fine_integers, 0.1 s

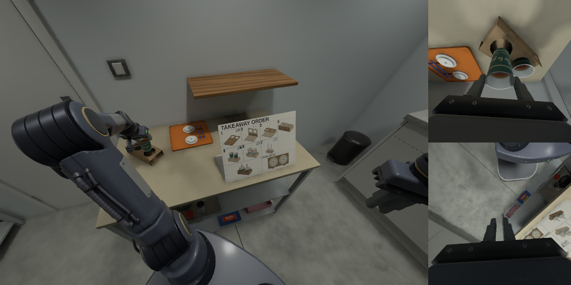R 356 -233 318, 0 0 -100, 0 100 0, 14. L 336 635 153, 42 31 -85, -59 81 0, 62. Base. Camera 42 41 665, 62 35 -70, 49 -87 0
35598,-23349,31782,-23,-31393,-15,1441,33594,63504,15288,-8030,24795,2314,6169,0,0,0

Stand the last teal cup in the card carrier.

35584,-23361,31784,-24,-31393,-26,1441,33608,63502,15335,-8024,24794,2310,6004,-4,2,-2
